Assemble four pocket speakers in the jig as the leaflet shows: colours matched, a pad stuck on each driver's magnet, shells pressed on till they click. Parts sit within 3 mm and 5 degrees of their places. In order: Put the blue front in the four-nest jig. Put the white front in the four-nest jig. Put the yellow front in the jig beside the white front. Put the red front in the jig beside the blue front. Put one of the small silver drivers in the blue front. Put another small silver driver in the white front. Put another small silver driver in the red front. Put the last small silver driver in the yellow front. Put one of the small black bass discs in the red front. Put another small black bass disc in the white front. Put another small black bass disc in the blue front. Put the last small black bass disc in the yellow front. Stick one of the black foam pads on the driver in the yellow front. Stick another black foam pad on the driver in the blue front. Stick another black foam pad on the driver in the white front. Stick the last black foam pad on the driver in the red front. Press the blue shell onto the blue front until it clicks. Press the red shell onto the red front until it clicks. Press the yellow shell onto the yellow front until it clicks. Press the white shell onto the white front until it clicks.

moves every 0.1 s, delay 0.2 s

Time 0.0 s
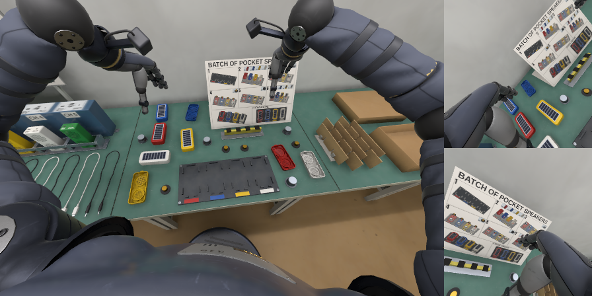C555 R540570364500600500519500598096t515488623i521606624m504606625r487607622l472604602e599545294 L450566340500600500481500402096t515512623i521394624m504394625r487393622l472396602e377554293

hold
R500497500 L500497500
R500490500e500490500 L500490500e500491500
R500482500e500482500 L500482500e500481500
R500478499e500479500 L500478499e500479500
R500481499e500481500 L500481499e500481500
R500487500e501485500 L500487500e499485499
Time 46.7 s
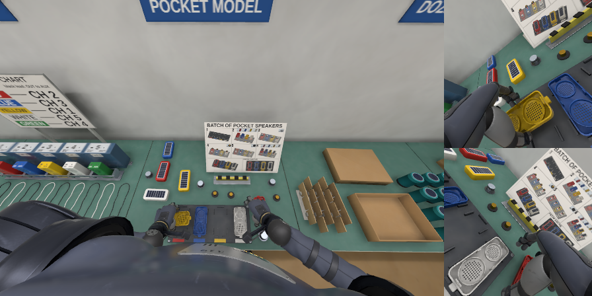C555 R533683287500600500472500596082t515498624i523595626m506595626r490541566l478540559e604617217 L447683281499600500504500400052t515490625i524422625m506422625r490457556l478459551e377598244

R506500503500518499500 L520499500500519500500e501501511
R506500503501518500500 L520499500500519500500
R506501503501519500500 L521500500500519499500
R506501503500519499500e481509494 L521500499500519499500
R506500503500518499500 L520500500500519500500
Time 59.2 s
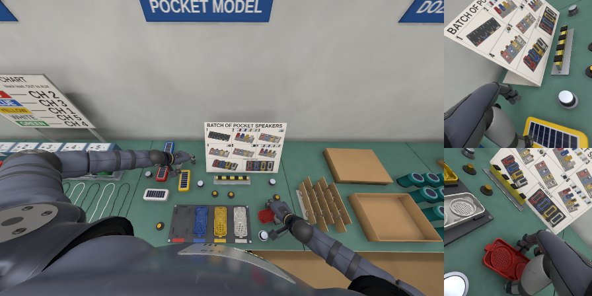C555 R560698289500600500474500597056t515509625i524580626m506580625r490540566l479539560e613609214 L450681345500600500429500430069t515496624i524411625m506411625r490460566l479460559e383583291

R500498500t502523497i499490499m500489498r500500497
R500490500t502523497i499489499m500487498r500500497l501501497
R499480501500499500500r500500497e510490503
R489470505500496500500r500500497l500500498e512490510
R478467510500493500500t501523496r500500497l500500498e508495516
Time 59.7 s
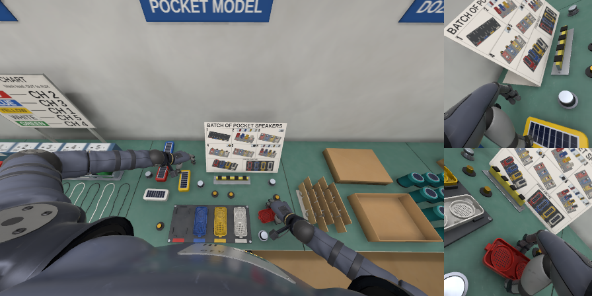C555 R560693289501600500474500596053t516512625i523579625m506579625r490540562l479540556e615607214 L450681345500600500429500430069t515496624i524411625m506411625r490460566l479460559e383583291

R464476514500489500500e498505524
R454488517500485500500r500501497l500501498
R448496513499483500500
R446499507499482500500
R446500502500482501500r500501498l500501498
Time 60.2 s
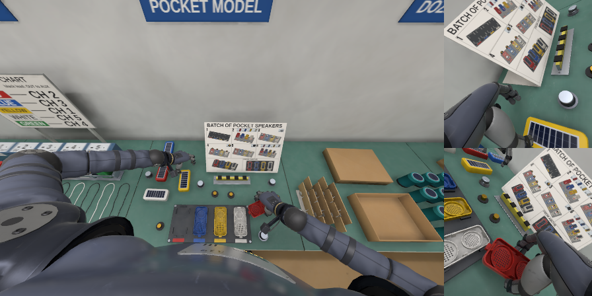C555 R543683296501600501456500590053t516512624i523579626m506579626r490541558l479540553e615609224 L450681345500600500429500430069t515496624i524411625m506411625r490460566l479460559e383582291

R446499500500482501500
R446499497500481500500
R445499495500481500500r499502499
R446500493500482500500e471510531
R446500492500482501500e470507531
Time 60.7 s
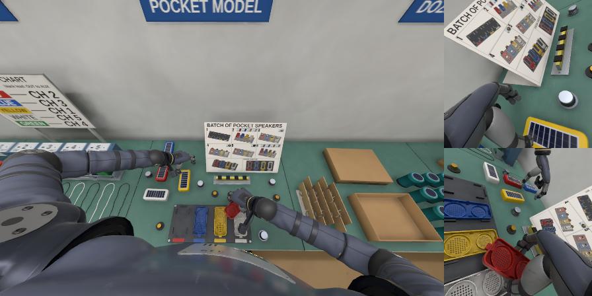C555 R510683295501600500425500567053t516512624i523579626m506579626r490542556l478541551e598619243 L450681345500600500429500430069t515496624i524411625m506411625r490460566l479460559e383582291

R447500491500482501500
R447499489500482501500
R447499488500482500500
R447499488500482500500
R447500487499482500500
